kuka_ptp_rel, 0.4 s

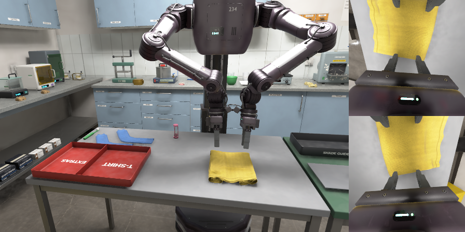R joints 64 22 -113 97 -52 -41 76, 375 -50 90, 24 2 -97, 96 -15 23, 50. L joints 68 27 -117 98 -44 -34 54, 393 68 91, 23 -8 -97, -96 13 -24, 50. Torso joints 931. Base. Camera 1246 -194 509, -95 -4 -32, -4 100 -2

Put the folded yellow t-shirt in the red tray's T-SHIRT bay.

R: PTP_REL {A1 -3.22, A2 -1.42, A3 -2.45, A4 -1.00, A5 4.11, A6 -3.73, A7 -0.84}
R: GRIP(47.3)
L: PTP_REL {A1 -2.72, A2 -0.14, A3 -3.27, A4 0.10, A5 5.62, A6 -3.49, A7 -1.78}
